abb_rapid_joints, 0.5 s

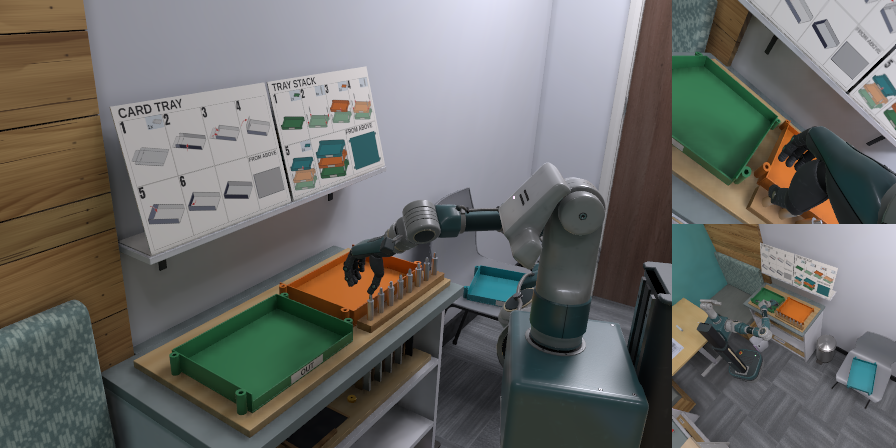R joints 54 110 -45 128 71 -59 51, 419 -414 945, 14 -5 -99, 94 -32 15, 34, tips 15 22 124, 21 71 125, 4 71 126, -13 72 122, -27 74 109. Torso joints 542. Base. Camera 162 766 1566, 24 -90 -36, -97 -26 0
MoveAbsJ [53.5,109.7,-44.7,128.2,71.2,-59.0,51.5], vmax, fine, tool0;
g_MoveTo 34.1;
Set_thumb [15.4,22.1,124.4];
Set_index [20.6,71.3,125.3];
Set_middle [3.9,71.1,125.5];
Set_ring [-12.5,72.2,121.9];
Set_little [-27.1,73.8,109.0];
Set_torso [542.1];
Set_base [0.0,0.0,0.0];

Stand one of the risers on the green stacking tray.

MoveAbsJ [60.1,123.9,-59.3,114.7,94.0,-42.1,17.1], vmax, fine, tool0;
g_MoveTo 33.5;
Set_thumb [15.3,21.8,124.4];
Set_index [20.5,71.4,125.3];
Set_middle [3.7,71.1,125.2];
Set_ring [-12.6,72.1,122.0];
Set_little [-27.8,74.1,108.8];
Set_base [-0.1,-0.2,0.0];
